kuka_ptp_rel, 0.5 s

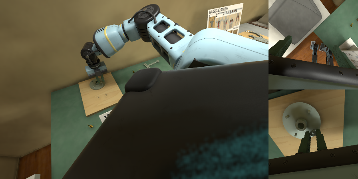R joints -53 133 58 81 -80 65 -116, 571 -364 51, -1 0 -100, -56 -83 0, 16. L joints 135 52 -53 139 122 -113 95, 303 222 380, 25 1 -97, 0 -100 -1, 110. Torso joints 373. Base. Head -62 52. Camera 162 -66 535, 29 -54 -79, -88 -47 0

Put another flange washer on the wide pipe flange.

R: PTP_REL {A1 -0.98, A2 0.59, A3 -0.11, A4 -0.86, A5 0.10, A6 -0.80, A7 -0.66}
R: GRIP(13.5)
L: PTP_REL {A1 -0.16, A2 0.10, A3 -0.03, A4 -0.01, A5 -0.15, A6 0.01, A7 -0.17}
